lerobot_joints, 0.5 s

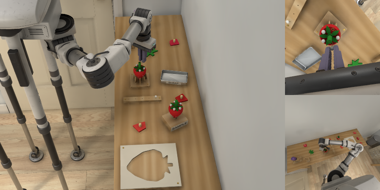R joints 62 105 -78 132 -70 89 14, 578 44 120, -1 1 -100, -84 54 1, 8. Torso joints 606. Base. Camera 603 -1155 1133, -2 69 -72, 100 2 -1
{"j1.pos": 61.8, "j2.pos": 105.2, "j3.pos": -77.6, "j4.pos": 131.8, "j5.pos": -69.9, "j6.pos": 88.6, "j7.pos": 14.1, "grip.pos": 7, "t1.pos": 606.5, "forward.pos": 0.0, "left.pos": 0.0, "turn_left.pos": 0.0}

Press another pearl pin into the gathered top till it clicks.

{"j1.pos": 61.7, "j2.pos": 104.2, "j3.pos": -80.1, "j4.pos": 132.4, "j5.pos": -72.3, "j6.pos": 87.3, "j7.pos": 14.3, "grip.pos": 0, "t1.pos": 606.5, "forward.pos": 0.0, "left.pos": -0.1, "turn_left.pos": 0.0}
